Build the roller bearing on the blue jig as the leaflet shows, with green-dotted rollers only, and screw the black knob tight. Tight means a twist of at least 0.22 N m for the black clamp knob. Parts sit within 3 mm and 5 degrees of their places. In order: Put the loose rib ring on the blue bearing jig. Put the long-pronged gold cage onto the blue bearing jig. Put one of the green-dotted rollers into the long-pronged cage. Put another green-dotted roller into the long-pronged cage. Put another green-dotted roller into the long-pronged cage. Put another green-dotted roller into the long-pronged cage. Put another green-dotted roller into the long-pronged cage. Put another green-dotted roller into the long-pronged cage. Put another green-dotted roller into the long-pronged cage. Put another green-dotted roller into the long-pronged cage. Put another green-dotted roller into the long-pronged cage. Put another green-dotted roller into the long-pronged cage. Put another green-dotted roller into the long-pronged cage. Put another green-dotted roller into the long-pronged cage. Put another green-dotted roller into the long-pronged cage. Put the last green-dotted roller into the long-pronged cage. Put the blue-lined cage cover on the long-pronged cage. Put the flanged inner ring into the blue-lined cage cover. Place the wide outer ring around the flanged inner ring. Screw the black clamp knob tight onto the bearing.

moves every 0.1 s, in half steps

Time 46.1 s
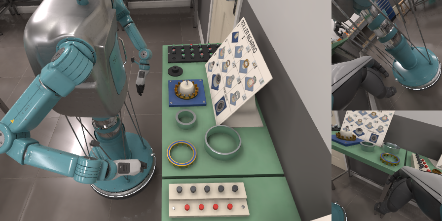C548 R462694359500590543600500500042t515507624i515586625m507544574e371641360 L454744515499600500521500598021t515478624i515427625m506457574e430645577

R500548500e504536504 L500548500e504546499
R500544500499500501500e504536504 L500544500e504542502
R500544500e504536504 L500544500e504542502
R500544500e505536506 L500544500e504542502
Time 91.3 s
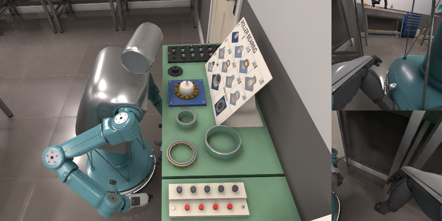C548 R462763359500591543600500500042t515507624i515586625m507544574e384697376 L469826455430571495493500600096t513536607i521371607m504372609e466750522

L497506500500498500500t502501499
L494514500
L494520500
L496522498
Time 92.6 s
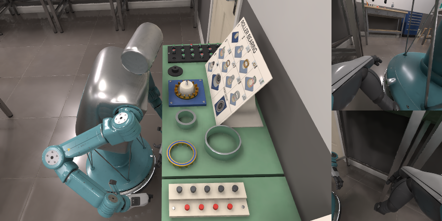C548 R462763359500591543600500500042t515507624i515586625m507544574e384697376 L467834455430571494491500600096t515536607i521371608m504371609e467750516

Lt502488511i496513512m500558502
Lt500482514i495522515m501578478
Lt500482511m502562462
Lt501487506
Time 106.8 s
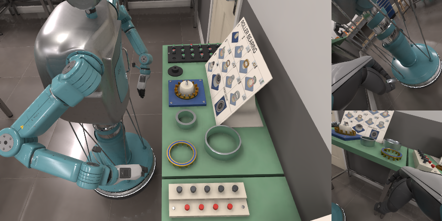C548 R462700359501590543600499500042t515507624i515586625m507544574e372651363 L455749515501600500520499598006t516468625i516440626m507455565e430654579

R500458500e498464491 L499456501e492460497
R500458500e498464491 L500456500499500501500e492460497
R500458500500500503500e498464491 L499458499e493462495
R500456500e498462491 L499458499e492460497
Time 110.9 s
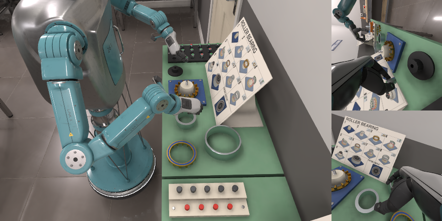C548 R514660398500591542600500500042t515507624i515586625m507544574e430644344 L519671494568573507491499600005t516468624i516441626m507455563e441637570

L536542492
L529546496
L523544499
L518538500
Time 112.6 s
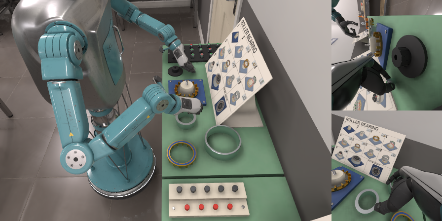C548 R514660398500591542600500500042t515507624i515586625m507544574e430644344 L528686493568573507491499600007t516469625i515440626m507455565e444642564

Lt500501500
Lt501502500i500498500
Lt501503500i500498500
Lt500505499i499493499m500500501
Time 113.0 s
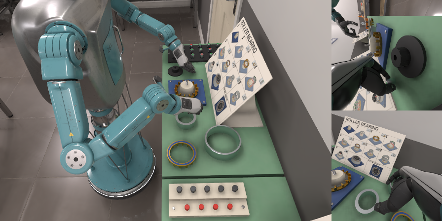C548 R514660398500591542600500500042t515507624i515586625m507544574e430644344 L527686493568573507491499600011t517472625i515437626m507455565e444642564

Lt499510500i500489499m500500502
Lt499507500m500503505
Lt499504500m500502505
Lm499500506
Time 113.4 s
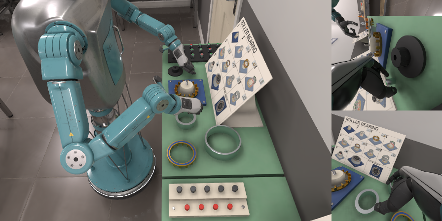C548 R514660398500591542600500500042t515507624i515586625m507544574e430644344 L527686493568573507491499600022t516479624i515427625m507458570e444642564

hold
L499498499m500499503
L493482498
L487466498501502501500t500497500i500502500m500500501
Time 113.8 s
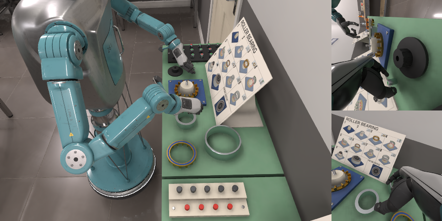C548 R514660398500591542600500500042t515507624i515586625m507544574e430644344 L526684493568573507491499600023t516479624i515427625m507456574e444641564

L489462499502504506500i500503500
L494466500502506511500t500493499i500507499m500500498
L501478501502512520500t500499500i500501500m500500501
L507488502501516528500t499501500m500500501
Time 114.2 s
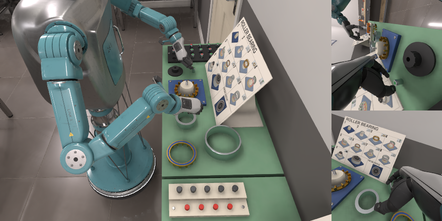C548 R514660398500591542600500500042t515507624i515586625m507544574e430644344 L525679493560580504498496600016t516475624i516431625m506457574e448637567

L508494503502518533500
L508494503504518534500
L508494501505518533500
L510494499505518533500
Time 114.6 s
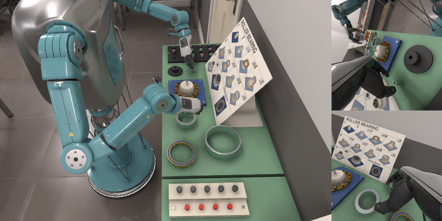C548 R514660398500591542600500500042t515507624i515586625m507544574e430644344 L526678494541591501512494599019t515477624i516429625m506457574e459631565

L510496499502520533500
L511498501502520533500
L510498502504518534500
L510498502505518533500
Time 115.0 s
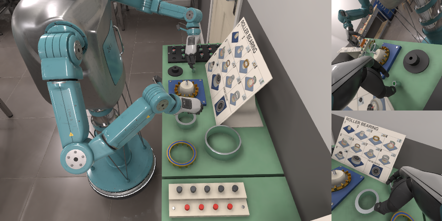C548 R514660398500591542600500500042t515507624i515586625m507544574e430644344 L527678494517598499526497596019t515477624i516429625m506457574e469629558

L510500499504518531500
L510500499504516529500
L507498499503510519500
hold
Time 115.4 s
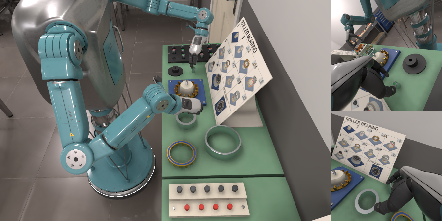C548 R514660398500591542600500500042t515507624i515586625m507544574e430644344 L528677494501600500536500593019t515477624i516429625m506457574e478626549

L499500501501500501500
hold
hold
hold
L501516499
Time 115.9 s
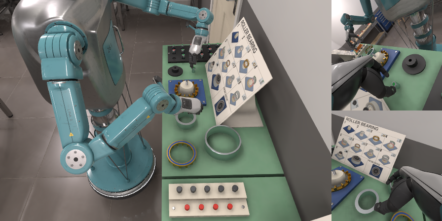C548 R514660398500591542600500500042t515507624i515586625m507544574e430644344 L528677494500600500536500593019t515477624i516429625m506457574e479626548

L501530499
L501534499
L500530500
L500520500
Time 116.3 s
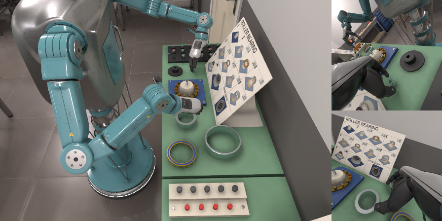C548 R514660398500591542600500500042t515507624i515586625m507544574e430644344 L528684494500600500536500593019t515477624i516429625m506457574e478628547

hold
hold
Lt500498500i499502500
Lt500496500i499504500
Lt500496500i500505500
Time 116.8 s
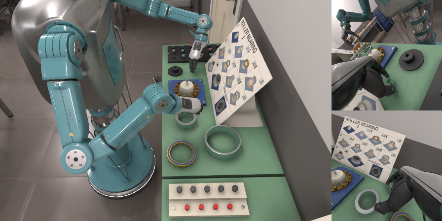C548 R514660398500591542600500500042t515507624i515586625m507544574e430644344 L528685494500600500536500593015t515474624i515432625m506457574e478629546

Lt500496500i500505500
Lt500496500i500505500
Li500505500
Lt500497500i501506500
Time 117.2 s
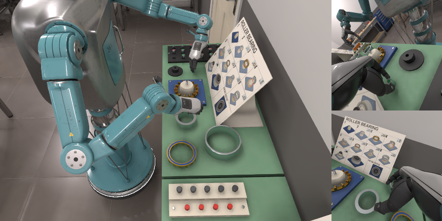C548 R514660398500591542600500500042t515507624i515586625m507544574e430644344 L528685494500600500536500593008t515470624i515438626m506457574e478629546

Lt500497500i501506500
Lt500499500i500502500
Lt501492498i501509497m500500499
Lt502482494i503518493m500500497
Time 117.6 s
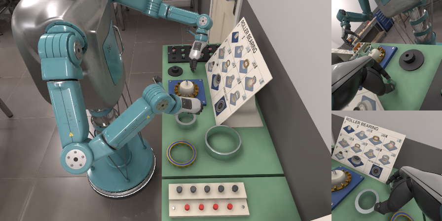C548 R514660398500591542600500500042t515507624i515586625m507544574e430644344 L528685494500600500536500593005t515469624i516441625m506457574e478629546

Lt503475490i505524489
L500498500m500500497
L500484500t503475491i505525489m500500497
L500472500t502475491m500500497
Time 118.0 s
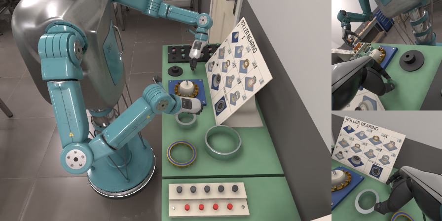C548 R514660398500591542600500500042t515507624i515586625m507544574e430644344 L529683494500600500536500593004t515468624i516442625m506456570e478628547

L500478500m500500497
L500490500
Lm500500497
hold
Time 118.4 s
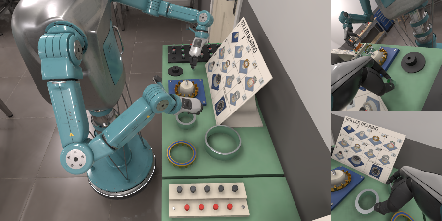C548 R514660398500591542600500500042t515507624i515586625m507544574e430644344 L529680494500600500536500593004t515468624i516441625m507456567e478627547

Lm500500497
hold
Lm500499497
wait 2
L500478500
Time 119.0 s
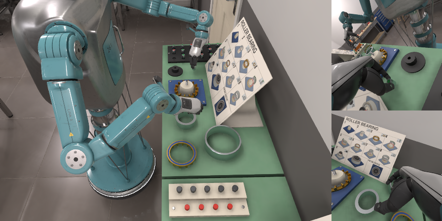C548 R514660398500591542600500500042t515507624i515586625m507544574e430644344 L528680494500600500536500593004t515468624i516441625m507455563e478627547

L499454499
L497430487
L493420468499502501500
L488432441500508503500
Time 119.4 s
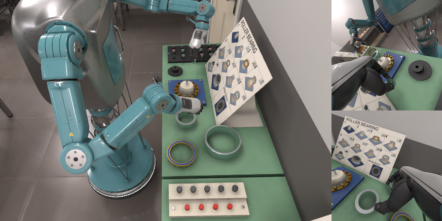C548 R514660398500591542600500500042t515507624i515586625m507544574e430644344 L528666489500600500537500593004t515468624i516441625m507455563e480624549

L484454418501516501500
L479478404500522500500
L478492399500524500500e530494434
L478500399500524500500
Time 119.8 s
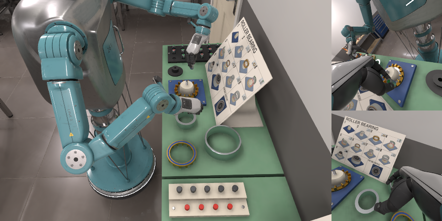C548 R514660398500591542600500500042t515507624i515586625m507544574e430644344 L523662469500600500551500586004t515468624i516441625m507455563e486622537

L479500398500524500500
L478500397499524501500t504475490
L478504399497524500500
L481524412499518499500
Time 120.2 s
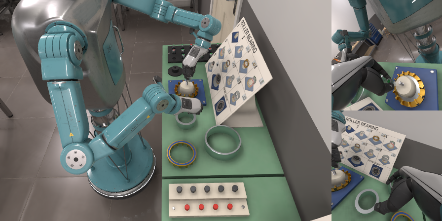C548 R514660398500591542600500500042t515507624i515586625m507544574e431644344 L519663448499600500565501576004t515467624i516441625m507455563e490621519

L483544430500510500500
L490554458500504500500
L497548484
L501530499
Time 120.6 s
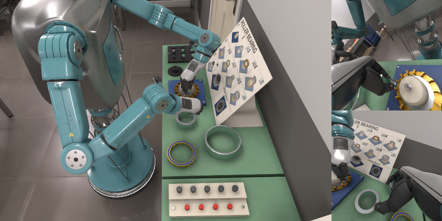C548 R514660398500591542600500500042t515507624i515586625m507544574e431644344 L517673441499600500567500574004t515467624i516441625m507455563e489623508

hold
hold
hold
L500500500
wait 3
L497502500
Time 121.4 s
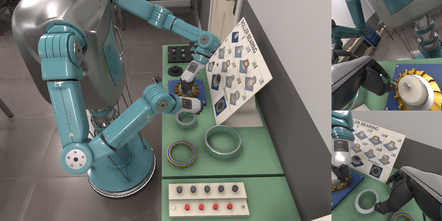C548 R514660398500591542600500500042t515507624i515586625m507544574e430644344 L517673441499600500567500574004t515467624i516441625m507455563e489624508

L496506501
L497512503
L499514501
L500520500
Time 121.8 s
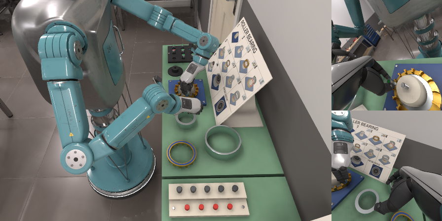C548 R514660398500591542600500500042t515507624i515586625m507544574e430644344 L516675441499600500567500574004t515467624i516441625m507455563e488625509

L499522499
L500516500
hold
L500500500
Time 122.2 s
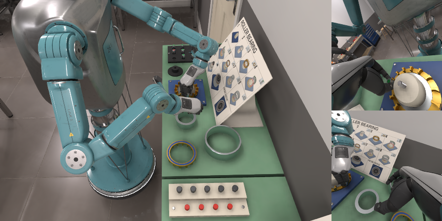C548 R514660398500591542600500500042t515507624i515586625m507544574e430644344 L516679441499600500567501574004t515467624i516441625m507455563e488626508

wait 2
Lt502487496i502513495
Lt500499500i500501500
Lt500501500i500499500
Lt500501500i500499500
Lt500502500i500498500
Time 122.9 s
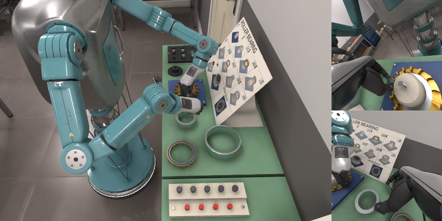C548 R514660398500591542600500500042t515507624i515586625m507544574e430644344 L516678441499600500567501574007t515469624i515439626m507455563e488626508

Lt501502500i500498500
Lt501505500i500494500m500501504
Lt501506500i500495500
Lt501506500m500501508
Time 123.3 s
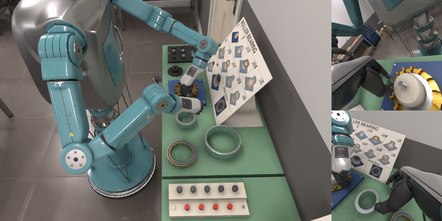C548 R514660398500591543600500500042t515507624i515586625m507544574e430644344 L516678441499600500567501574012t514472624i516434626m507456566e488626508

Lm500500505
L500490503t502504501m500499504
L500472503t502504501m500500502
L499452508m500500502
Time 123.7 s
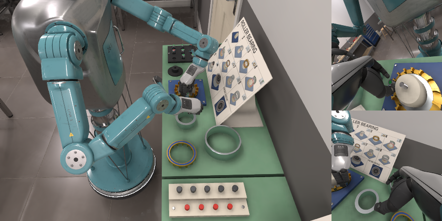C548 R514660398500591543600500500042t515507624i515586625m507544574e430644344 L516676441500600500567500574016t514476624i516433626m507456571e488625508

L498438515m499500502e512478529
L496446541t500501500i500497500
L492468576500496500500t499500500m500500502
L487490603500494500500
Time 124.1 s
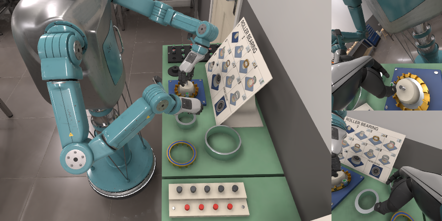C548 R514660398500590543600500500042t515507624i515586625m507544574e430644344 L515666450500600500566500575019t516477624i516431626m506456574e489623519

L484498612500494500500
L486500611501494501500
L487500610501494501500
L487502610500492503500
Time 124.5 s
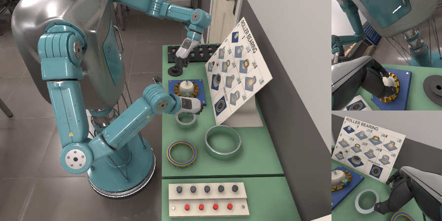C548 R514660398500590543600499500042t515507624i515586625m507544574e430644344 L513665473501600500562500578019t515477625i516430626m506456575e483626540

L486502611500492500500e457492591
L486500611500494500500
L487500610501494501500
L487500610501494501500
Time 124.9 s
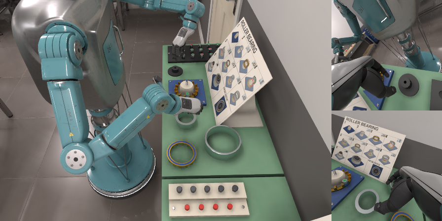C548 R514660398500590543600500500042t515507624i515586625m507544574e430644344 L510665496501600500558500581019t515477625i516430626m506456575e473624558

L486500611500494500500
L486500611500492500500
L487502610501492501500
L487502610501494501500
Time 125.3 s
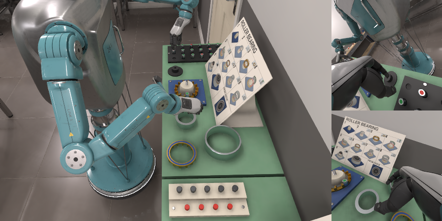C548 R514660398500590543600499500042t515507624i515586625m507544574e430644344 L507666519501600500554500584019t515477625i516430626m506456575e462620571

L489500611500494500500
L488512604500494500500
L487534588e470484524
L492548560
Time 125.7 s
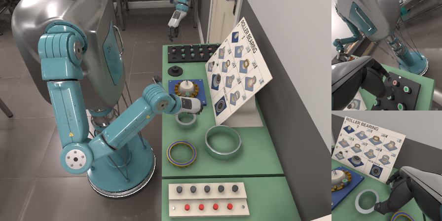C548 R514660398500590543600499500042t515507624i515586625m507544574e430644344 L505669541500600499551500586019t515477625i516430626m506456575e453615579

L497548532
L499534511
L501516501
hold
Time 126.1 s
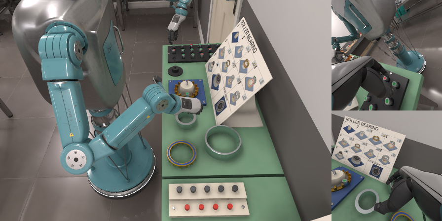C548 R514660398500591542600500500042t515507624i515586625m507544574e431644344 L504676545500600500551500586019t515477625i516430626m506456575e453616578

L500502500
hold
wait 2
L499514499500498500500
L499528499
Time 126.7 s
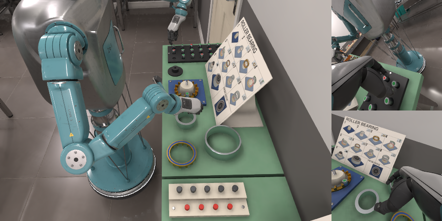C548 R514660398500591542600500500042t515507624i515586625m507544574e431644344 L504677545500600500550500586019t515477625i516430626m506456575e453617578

L499534499
L501528499
L500518500
hold
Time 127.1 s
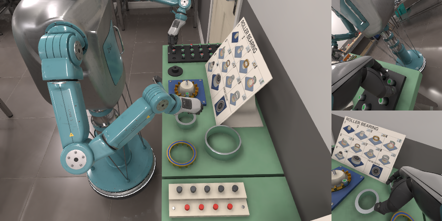C548 R514660398500591542600500500042t515507624i515586625m507544574e431644344 L504683545500600500550500587019t515477625i516430626m506456575e453619577

hold
Lt500496500i499504500
Lt500494500i499507500
Lt500494500i500507500
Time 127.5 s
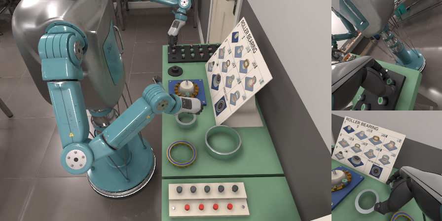C548 R514660398500591542600500500042t515507624i515586625m507544574e431644344 L504683545500600500550500587013t515473625i515434626m506456575e453619577

Lt500495500i501508500
Lt500495500i501508500
Lt500496500i501507500
Lt500496499i501507498
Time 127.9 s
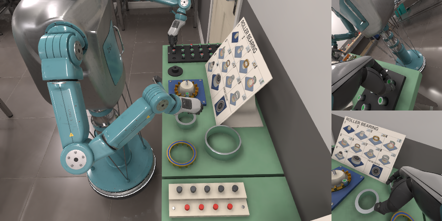C548 R514660398500591542600500500042t515507624i515586625m507544574e431644344 L504683545500600500550500587006t515470625i516440627m506456575e453619577

Lt501486496i502515494m500500497
Lt502476491i504523489
Lt503473489i505525488m500500497
L500496500t503473489i504526488m500500497
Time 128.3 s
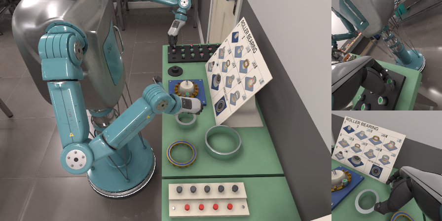C548 R514660398500591542600500500042t515507624i515586625m507544574e431644344 L504683545500600500550500587004t515468624i517442626m507456571e453619577

L500476500m500500497
L502452496i504526488m500500497
L504430483m500500497
L506418465
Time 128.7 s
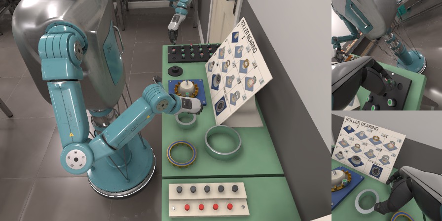C548 R514660398500591542600500500042t515507624i515586625m507544574e431644344 L505672542501600500550500587004t515468624i516442626m507456567e453616579

L511432437501498501500m500500497
L517458413
L519482398500496500500t504475490m500500497e542514469
L518494393499496501500e545518463
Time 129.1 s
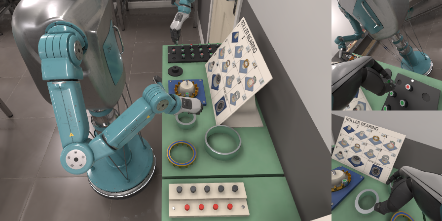C548 R514660398500591542600500500042t515507624i515586625m507544574e431644344 L508664524500600501548499588004t515468624i516442626m507456564e459617575

L518498393499496501500
L518500393500494500500
L519500392499494499500t504474490m500499499
L518500393499496499500
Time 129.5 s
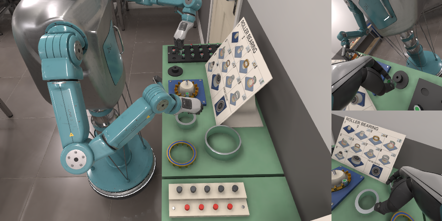C548 R514660398500591542600500500042t515507624i515586625m507544574e431644344 L512664502500600501545499589004t515468624i516442626m507455563e469622565

L519500395499496499500
L521498394499496499500
L518500393500494500500
L518500393
